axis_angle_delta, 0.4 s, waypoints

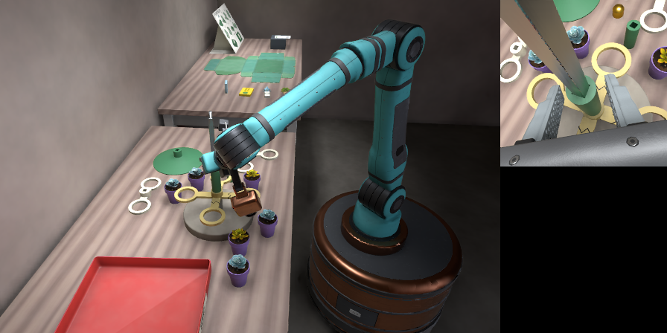R 701 80 189, 17 -71 -68, -97 -24 0, 47. Base. Camera 779 913 747, -18 -81 -56, -97 22 -1

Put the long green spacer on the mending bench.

position: 0.0 0.1 0.0; rotation: -0.49 0.87 0.01 0.1; gripper: 3.5
base: 0.0 0.0 0.0
